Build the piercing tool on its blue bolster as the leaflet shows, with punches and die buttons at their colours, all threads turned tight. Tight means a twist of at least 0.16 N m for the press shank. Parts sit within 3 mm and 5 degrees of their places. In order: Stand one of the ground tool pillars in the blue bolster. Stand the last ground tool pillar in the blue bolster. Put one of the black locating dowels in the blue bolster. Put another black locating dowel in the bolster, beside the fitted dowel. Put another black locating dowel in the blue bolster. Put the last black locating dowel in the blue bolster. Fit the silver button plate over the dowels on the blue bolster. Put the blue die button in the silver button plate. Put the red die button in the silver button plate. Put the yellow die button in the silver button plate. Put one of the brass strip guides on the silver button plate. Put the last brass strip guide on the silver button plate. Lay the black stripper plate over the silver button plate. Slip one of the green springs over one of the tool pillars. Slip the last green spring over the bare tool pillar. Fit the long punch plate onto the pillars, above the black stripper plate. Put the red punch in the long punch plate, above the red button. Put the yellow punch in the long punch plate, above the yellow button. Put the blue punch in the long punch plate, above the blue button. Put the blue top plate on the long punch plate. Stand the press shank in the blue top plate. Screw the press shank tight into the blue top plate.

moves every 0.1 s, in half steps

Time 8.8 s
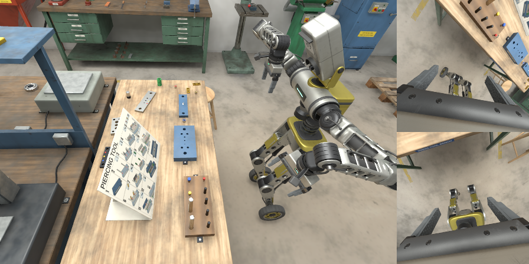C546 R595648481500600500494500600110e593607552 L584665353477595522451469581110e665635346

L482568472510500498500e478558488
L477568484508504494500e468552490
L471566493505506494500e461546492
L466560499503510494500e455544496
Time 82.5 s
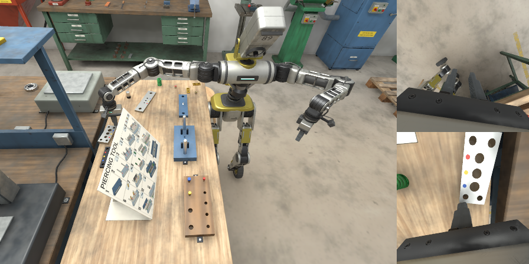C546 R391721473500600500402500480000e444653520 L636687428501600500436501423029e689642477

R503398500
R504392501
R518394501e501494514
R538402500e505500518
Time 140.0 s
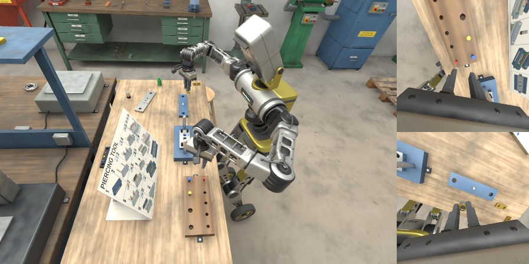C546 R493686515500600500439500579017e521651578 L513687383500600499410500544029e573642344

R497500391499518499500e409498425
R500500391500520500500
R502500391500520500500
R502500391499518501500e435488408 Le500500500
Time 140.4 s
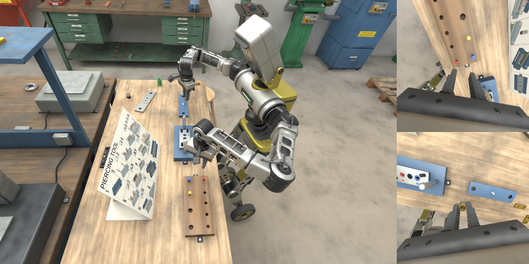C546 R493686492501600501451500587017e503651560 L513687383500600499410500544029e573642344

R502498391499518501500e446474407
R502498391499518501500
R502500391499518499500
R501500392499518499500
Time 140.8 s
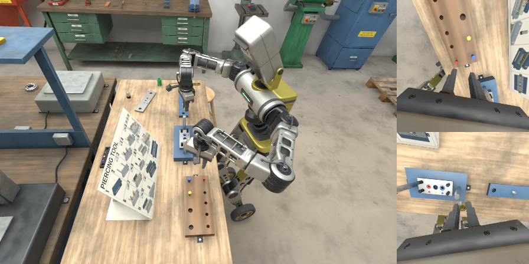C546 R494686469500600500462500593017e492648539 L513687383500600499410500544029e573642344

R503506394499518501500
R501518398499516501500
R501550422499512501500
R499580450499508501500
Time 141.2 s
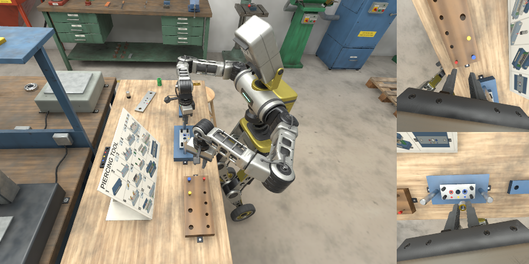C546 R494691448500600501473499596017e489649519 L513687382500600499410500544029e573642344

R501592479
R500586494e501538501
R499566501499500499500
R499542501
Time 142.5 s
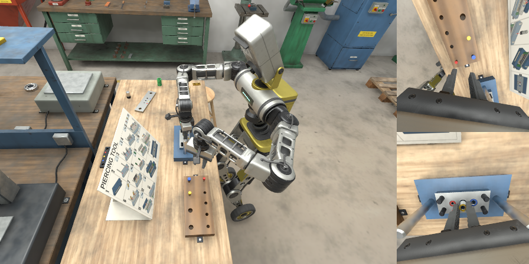C546 R494713445500600500475500597017e490659517 L513687383500600499410500544029e573641344

R500512500
R500512500
R500510500
R500510500
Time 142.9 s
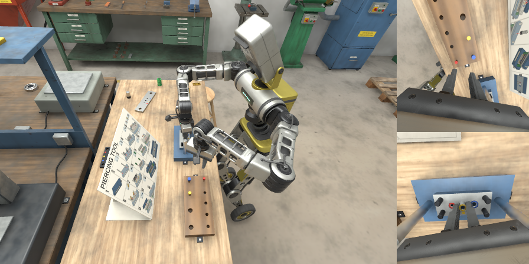C546 R494715445500600500475500597017e490660517 L513687383500600499410500544029e573641344

hold
hold
hold
R500500500500500500510
R500500500500500500508
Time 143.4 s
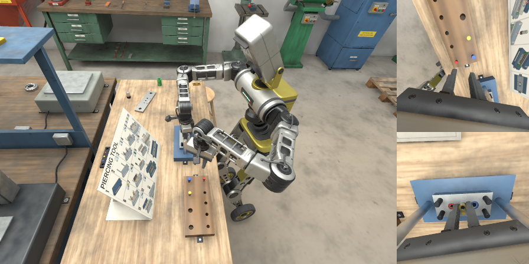C546 R494716445500600500475500597025e490661517 L513687383500600499410500544029e573641344

hold
hold
R500492500
R500478500
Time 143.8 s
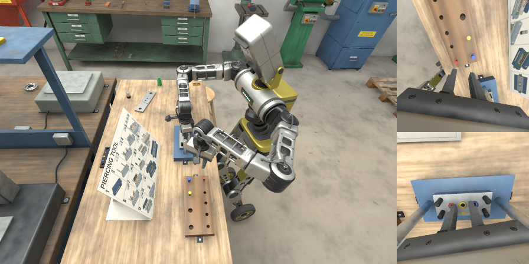C546 R494715445500600500475500597026e490661517 L513687383500600499410500544029e573641344

R500454500
R500428500
R500412511
R500406530e497450524
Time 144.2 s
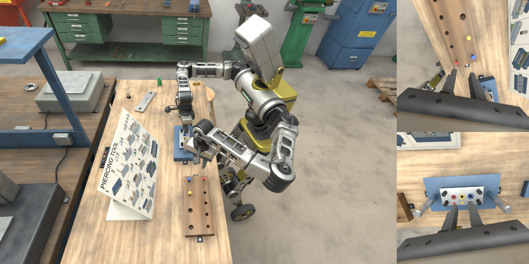C546 R494699447500600500475500597025e489654518 L513687382500600500410500544029e573641344

R500424559500502500508e502458554 Le499498501
R500458589500504500500
R499486608500504500510
R499496613501504499500
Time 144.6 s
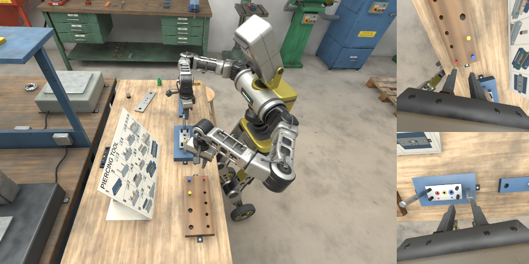C546 R494691466500600499477501597037e491649534 L513687383500600500410500544029e573641344

R501500615501504499505
R499502613501504499500
R498502615503504500505
R501502615503504500500
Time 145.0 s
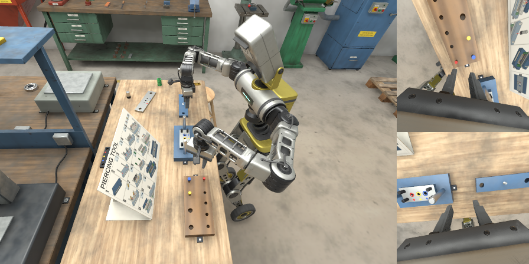C546 R494691490500600500480500598047e501651557 L513687383500600500410500544029e573641344

R501502615500504500505
R499500613500504500500
R499500613501504499505
R499500613501504499500
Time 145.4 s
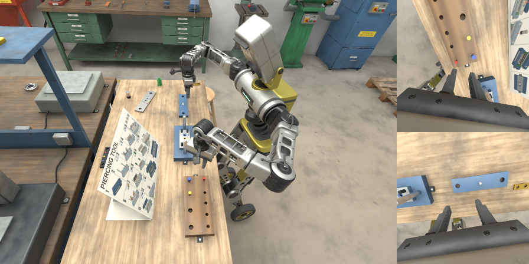C546 R494691514500600499483501599057e519651577 L513687383500600500410500544029e573641344

R499500613501504501505
R499500613501504501500
R499500613501504499505
R499500613501504499500e588496529
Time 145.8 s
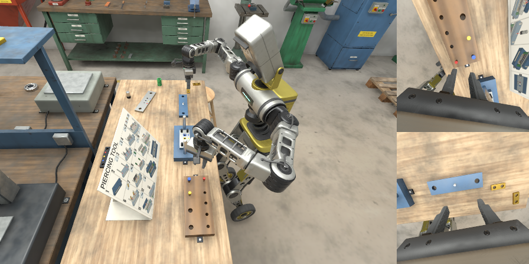C546 R494691538500600499486501599067e541649588 L513687383500600500410500544029e573641344

R499500613501504501505e580500519
R499500613501504501500e574500514
R501508612503504500506e563500509
R499522608501504499500e554502506
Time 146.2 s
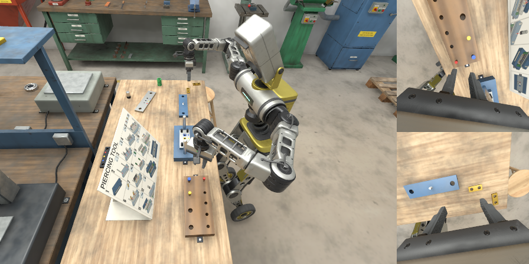C546 R494692562500600500489500599078e557649591 L513687383500600500410500544029e573641344

R498548588500504500500
R500578559
R500596533
R499598513
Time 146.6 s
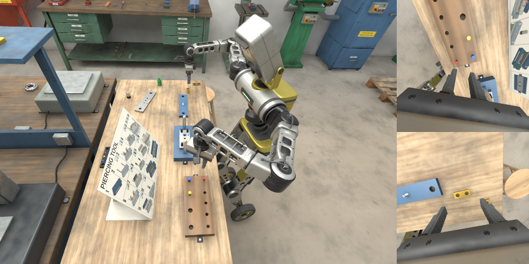C546 R494709574500600500490500600078e563648592 L513687383500600500410500544029e573641344

R499580501
R499556499501500501500
R500532500
R500514500
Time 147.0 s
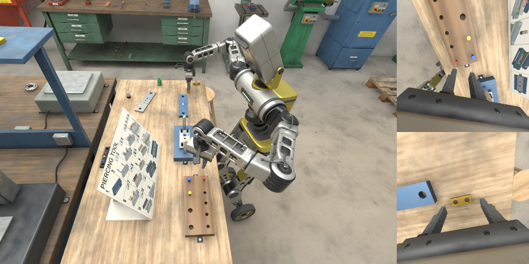C546 R494719574500600500490500600078e562648592 L513687383500600499410500544029e573641344

hold
hold
R500508497
R501518496
R501528493
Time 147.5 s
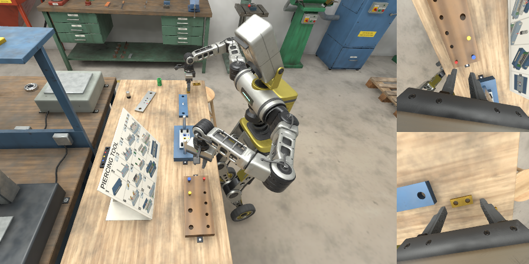C546 R494721573500600500490500600078e561648592 L513687383500600499410500544029e573641344

R500534494500502500500e492506500
R500530497e492510500
R500524500
hold
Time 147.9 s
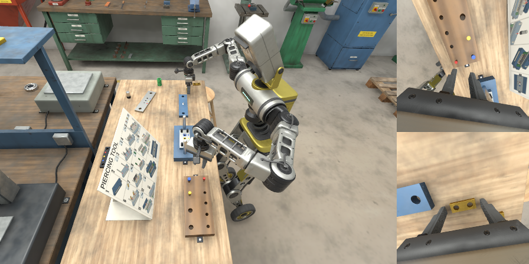C546 R494727572500600500491500600078e559649592 L513687383500600499410500544029e573641344

hold
hold
R500500500500500500460
R500500500500500500460
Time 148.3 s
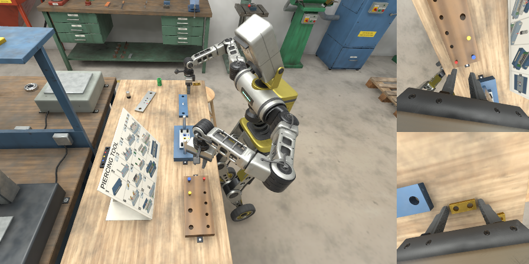C546 R494728572500600500491500600057e559649592 L513687383500600499410500544029e573641344

R500500500500500500460
R500500500500500500490
R500500500500500500490
R500500500500500500490
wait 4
R500486497
R500468492500498500500
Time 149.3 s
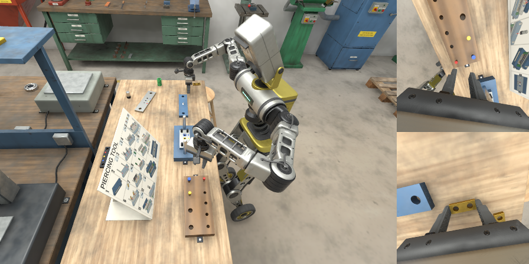C546 R494726572500600500491500600057e559649592 L513687383500600499410500544029e573641344

R501448479500492500500
R500432465500488500500
R501418452499484499500
R502410445499482499500
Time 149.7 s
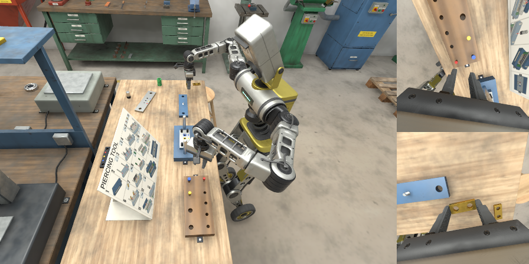C546 R494711564500600500481500598057e560648592 L513687383500600499410500544029e573641344

R500408438500480500500
R500412432500480500500e460512496
R499428421500476497500
R499448407499470499500
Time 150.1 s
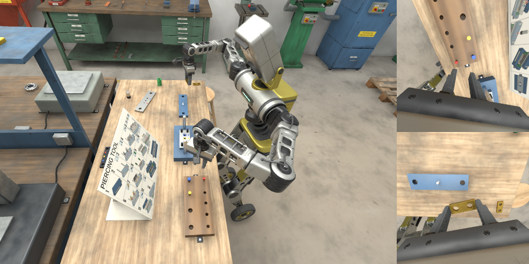C546 R494694548500600500465500594057e553650591 L513687383500600499410500544029e573641344

R501472395500466500500
R501488390500464500500
R499496388499464499500
R499500388499464499500
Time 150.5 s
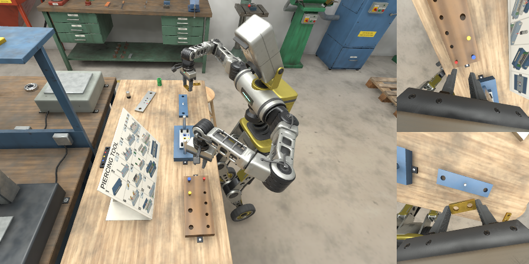C546 R494691525500600500442500581057e534650586 L513687383500600499410500544029e573641344

R502500388500466500500
R502500388499466501500
R499500388497464500500e408494426 Le500500500
R499500388499464499500
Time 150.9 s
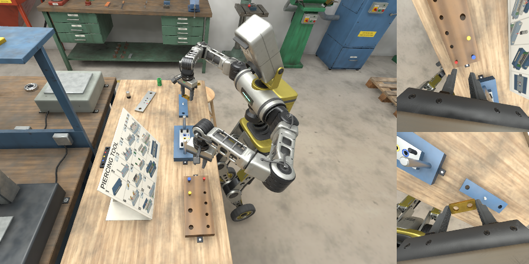C546 R494691501500600500423500564057e513650572 L513687383500600499410500544029e573641344

R499500388500464500500
R502500388499464501500
R501500390499464501500
R501500390500464500500
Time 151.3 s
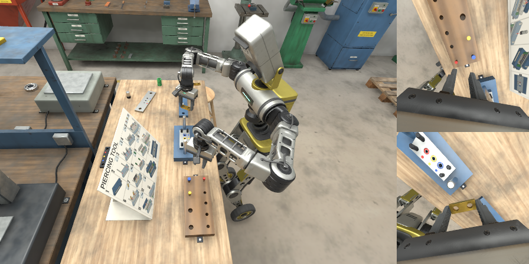C546 R494691477500600501409500541057e497650551 L513687383500600499410500544029e573641344

R499500388500466500500e457494393
R501500387497466500500e469490395
R502498388497464500500
R501502390499464501500
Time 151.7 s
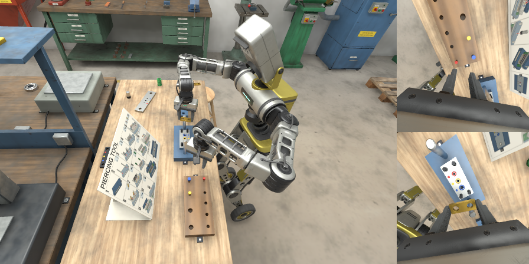C546 R495691454501600501401500516057e490648527 L513687383500600499410500544029e573641344

R498520395499466501500
R499542404499470501500
R500558426497476500500
R499564448497484500500
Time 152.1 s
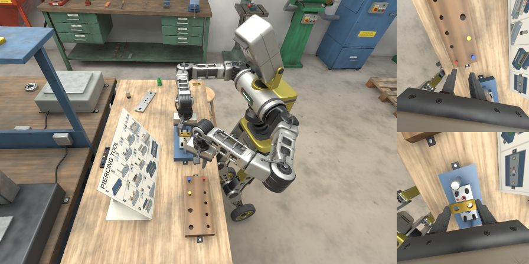C546 R495701435500600500400500496057e490652508 L513687382500600499410500544029e573641344

R497556473500492500500
R498542487500496500500
R498522496
hold
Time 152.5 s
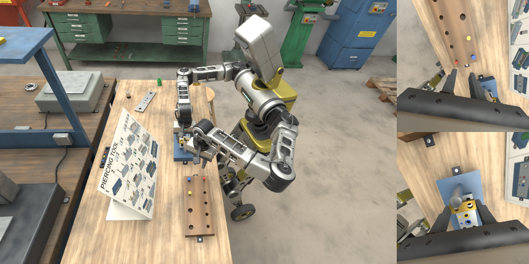C546 R495708432500600500400500493057e490657504 L513687383500600499410500544029e573641344

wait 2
R500502503
R502506504
R501510501
R500512500
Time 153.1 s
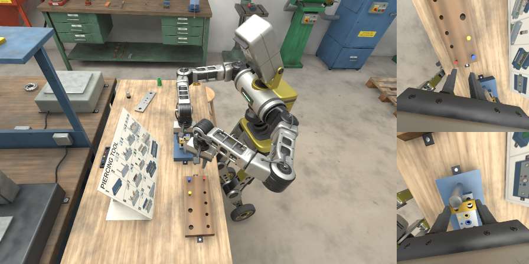C546 R495709433500600500400500493057e490657505 L513687383500600499410500544029e573641344

R500512500
R500510500
R500510500
R500510500
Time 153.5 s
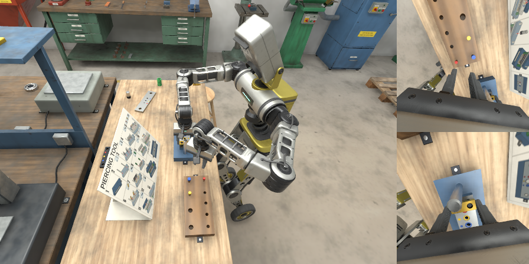C546 R495712433500600500400500493057e490659505 L513687383500600499410500544029e573641344

R500510500
R500510500
R500510500e500498497
R500510500
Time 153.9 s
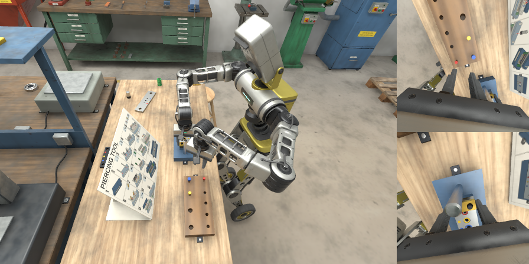C546 R495714433500600500400500493057e491659505 L513687383500600499410500544029e573641344

R500510500
R500510500
R500506500
hold
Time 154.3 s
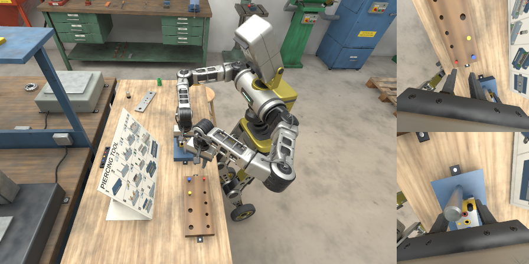C546 R495716433500600500400500493057e491660505 L513687383500600499410500544029e573641344

hold
R500502500500500500512
R501498501
R500486506
R502472513
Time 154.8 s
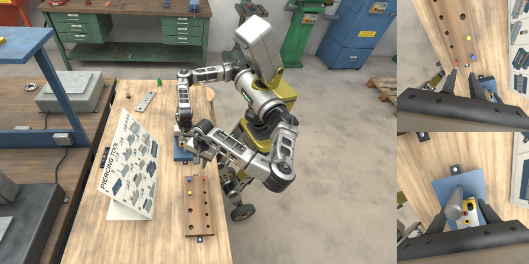C546 R495715433500600500400500493069e490659505 L513687383500600499410500544029e573641344

R503464535500498500500
R504462561
R497468586
R490478600501498499500
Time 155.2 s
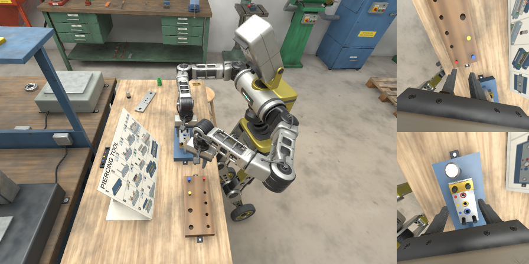C546 R495707445500600500400499492069e489656517 L513687383500600500410500544029e573641344

R485490605e509492606
R481498607500498500500e517490608
R481502607500498500500
R481500607501498499503
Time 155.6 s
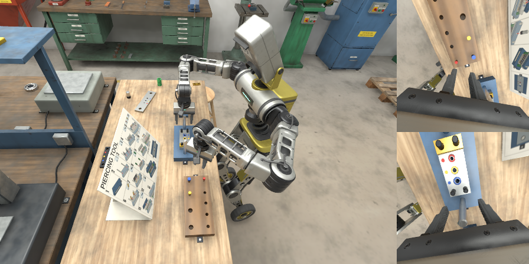C546 R491706468500600499400500491069e493655540 L513688383500600500410500544029e573642344

R481498607501498499500
R481500607
R479500606501498501500
R479500606
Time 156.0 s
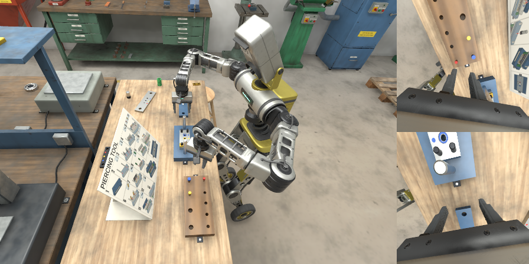C546 R487706490500600500401500489072e503655561 L513687383500600500410500544029e573641344

R483502607500498500500
R488502608501498499500
R495500609
R502500608500498500503
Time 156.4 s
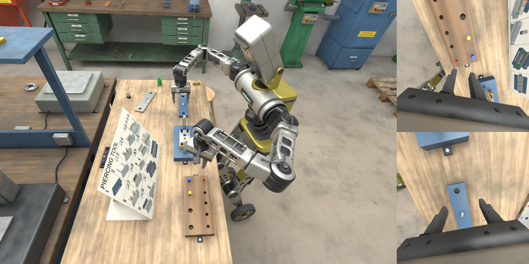C546 R484706513500600500401500488072e519653577 L513687383500600500410500544029e573641344

R512500606500496500500
R519500607
R529500605
R536500603501498501504
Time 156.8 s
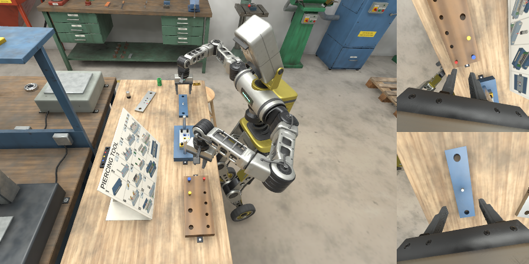C546 R488706536500600499401500486072e539651588 L513687383500600500410500544029e573641344

R542500599e603488527
R547500597e606490518
R549502594500498500500e601490508
R551504595e596494502
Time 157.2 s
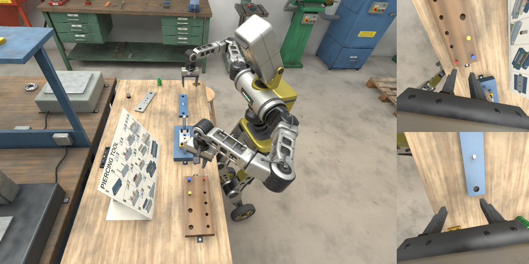C546 R498706557499600500401499484076e562648592 L513687383500600500410500544029e573641344

R547510597
R540518599500498500500
R531530599
R523538597501498499500
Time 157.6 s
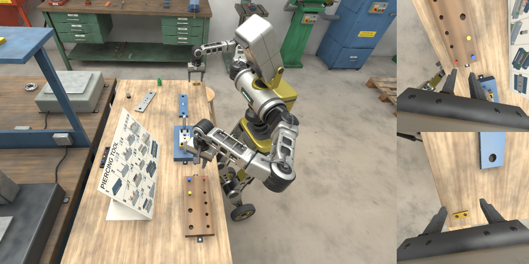C546 R507710578499600499401499483076e577646590 L513687383500600500410500544029e573641344

R514544586e518508498
R509542573501498501500e507508498
R505534554e497506500
R503522535
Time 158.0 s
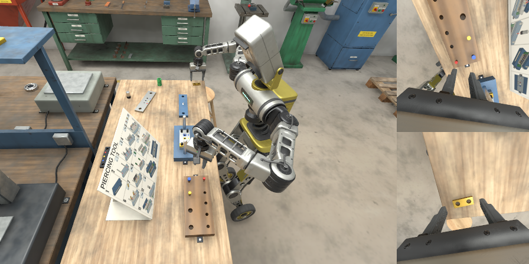C546 R509719593500600499402500482076e580648590 L513688383500600499410501544029e573642344

R498508517
R500504506
hold
hold
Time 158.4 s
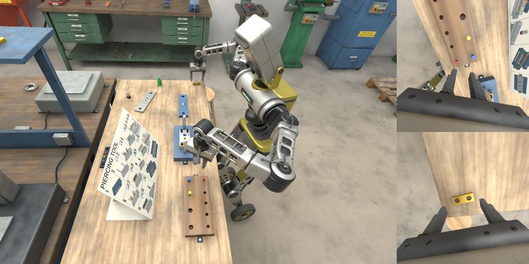C546 R509720596499600500402499482076e579648590 L513687383500600499410500544029e573641344

R500508497
R500518494501500499500
R498528493
R500532494
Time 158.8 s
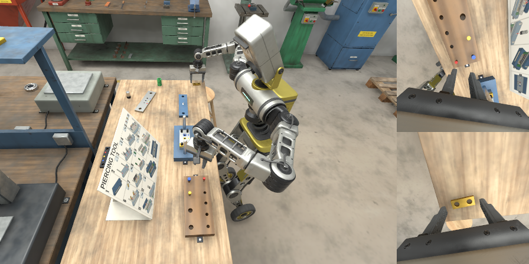C546 R509724594500600500402500482076e578648590 L513687383500600499410500544029e573641344

R500530497
R499522499
R500512500
hold
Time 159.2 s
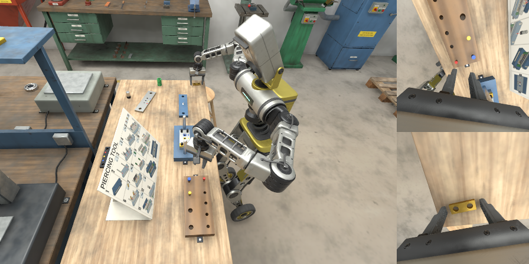C546 R509728594500600500402500482076e576648591 L513687383500600499410500544029e573641344

hold
R500500500500500500460
R500500500500500500460
R500500500500500500460
R500500500500500500490
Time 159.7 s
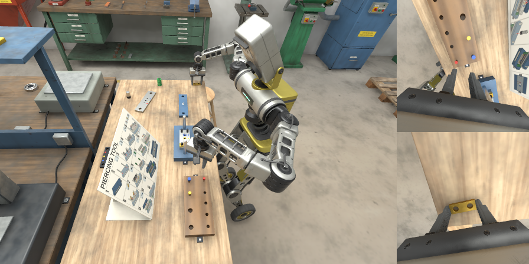C546 R509728594500600500402500482057e576648591 L513687383500600499410500544029e573641344

R500500500500500500490
R500500500500500500490
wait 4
R500486500
R500468500
R500444500e517498496
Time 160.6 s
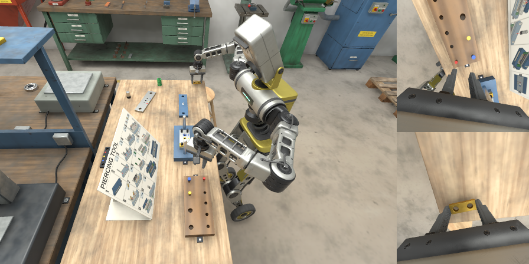C546 R509724594500600500402500482057e577648590 L513687383500600499410500544029e573641344

R500424500e514498497
R499406499e511492497
R500396497e508486497
R499396486e501490499
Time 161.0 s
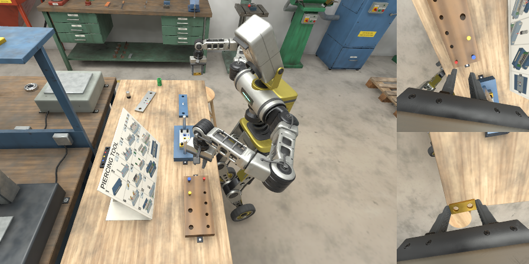C546 R509703594500600501402500482057e581646590 L513688383500600499410500544029e573641344

R497402470499500499500e494490500
R493424442e487490502
R489452417499502499500e479500505
R487476399
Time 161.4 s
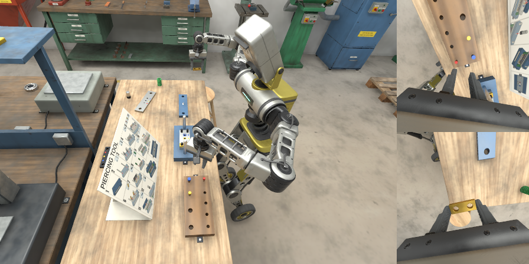C546 R507689580500600500401500483057e579645590 L513687383500600499410500544029e573641344

R487492393500502500500
R487500390500502500500
R487502390499502499500
R485502392499502499500
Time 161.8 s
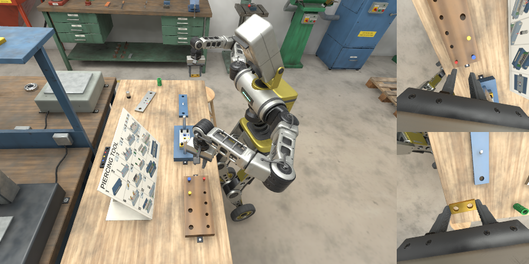C546 R504689557500600501401501484057e569644591 L513687383500600499410500544029e573641344

R487500393
R488500392499504501500e408516494
R488500392
R488500392
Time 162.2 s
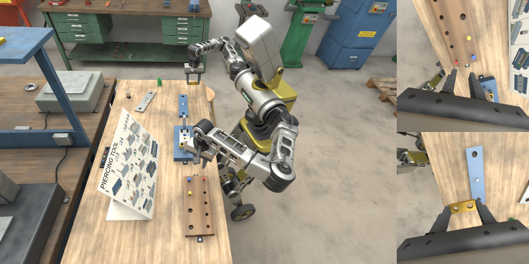C546 R502689534500600501401500486057e549647590 L513687383500600499410500544029e573641344

R488500392499502499500
R487500393499504499500
R485500392e380520439
R485500392500502500500e388514427
